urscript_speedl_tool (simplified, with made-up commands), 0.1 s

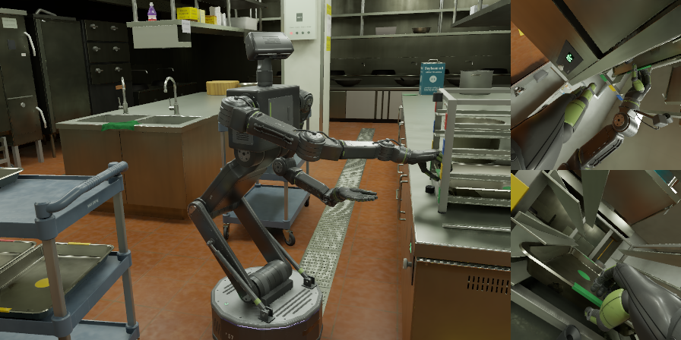R 662 436 1492, 61 77 -17, 75 -63 -20, 28, tips 15 24 124, 22 68 125, 4 66 125, -12 64 121, -28 68 109. L 401 477 1611, 16 -91 -38, -36 -42 83, 29, tips 55 -104 74, 26 -144 97, 4 -153 102, -18 -145 97, -40 -124 84. Base. Camera 1314, -1 26 97, 100 2 0

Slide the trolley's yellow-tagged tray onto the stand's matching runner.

right: speedl(in_tool([0.000, -0.007, -0.095, 0.00, 0.00, 0.00]), a=5)
right: rq_move(188)
right: set_thumb([0.000, 0.000, 0.000])
right: set_index([0.000, 0.000, 0.000])
right: set_middle([0.000, 0.000, 0.000])
right: set_ring([0.000, 0.000, 0.000])
right: set_little([0.000, 0.000, 0.000])
left: speedl(in_tool([0.000, 0.000, 0.000, 0.00, 0.00, 0.00]), a=5)
left: rq_move(177)
left: set_thumb([0.000, 0.000, 0.000])
left: set_index([0.000, 0.000, 0.000])
left: set_middle([0.000, 0.000, 0.000])
left: set_ring([0.000, 0.000, 0.000])
left: set_little([0.000, 0.000, 0.000])
set_base([0.000, 0.000, 0.00])
